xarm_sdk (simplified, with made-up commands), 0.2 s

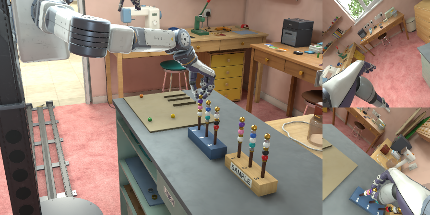R 519 -413 175, 0 0 -100, 100 5 0, 6, tips 15 35 125, 24 55 126, 6 59 126, -10 41 57, -22 41 52. L 500 375 385, 0 0 -100, -96 -29 0, 96, tips 15 12 123, 21 -106 124, 4 -106 125, -13 -107 122, -28 -104 102. Base. Camera -22 -1452 591, 33 87 -37, 93 -36 0
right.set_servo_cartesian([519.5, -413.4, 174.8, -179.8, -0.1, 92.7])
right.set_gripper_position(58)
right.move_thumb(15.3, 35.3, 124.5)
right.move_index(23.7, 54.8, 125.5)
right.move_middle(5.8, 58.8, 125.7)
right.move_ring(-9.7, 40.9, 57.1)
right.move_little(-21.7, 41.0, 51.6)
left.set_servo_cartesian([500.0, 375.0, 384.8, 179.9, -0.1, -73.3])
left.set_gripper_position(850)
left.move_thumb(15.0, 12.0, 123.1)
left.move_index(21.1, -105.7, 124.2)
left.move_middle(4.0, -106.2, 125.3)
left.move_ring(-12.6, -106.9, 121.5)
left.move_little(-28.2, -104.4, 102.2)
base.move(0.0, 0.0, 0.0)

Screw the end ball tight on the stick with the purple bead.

right.set_servo_cartesian([520.5, -413.8, 174.6, -179.8, -0.1, 68.1])
right.set_gripper_position(0)
right.move_thumb(16.6, 48.6, 120.4)
right.move_index(22.5, 49.8, 123.8)
right.move_middle(5.6, 52.5, 123.2)
right.move_ring(-9.8, 41.4, 56.8)
right.move_little(-21.5, 41.2, 51.0)
left.set_servo_cartesian([500.1, 374.8, 384.9, 179.9, 0.0, -73.3])
base.move(0.0, 0.1, 0.0)
